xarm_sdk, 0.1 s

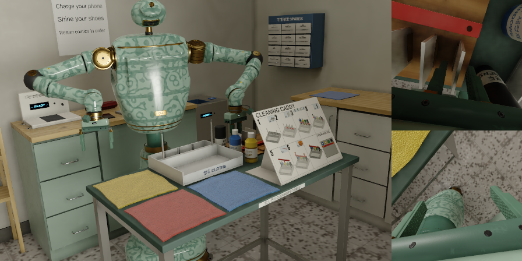R 273 -333 114, 16 -4 -99, -29 -96 0, 110. L 298 336 69, 0 1 -100, 27 -96 -1, 32. Base. Camera 1879 -486 610, -90 35 -27, 37 93 -5
right.set_servo_cartesian([272.5, -332.6, 114.1, -179.8, -9.5, -16.7])
right.set_gripper_position(850)
left.set_servo_cartesian([297.9, 336.0, 69.1, -179.6, -0.3, 15.8])
left.set_gripper_position(249)
base.move(0.0, 0.0, 0.0)

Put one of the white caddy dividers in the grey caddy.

right.set_servo_cartesian([272.6, -332.6, 114.0, -179.7, -9.5, -16.7])
left.set_servo_cartesian([298.2, 336.0, 69.7, -179.6, -0.4, 15.8])
left.set_gripper_position(2)
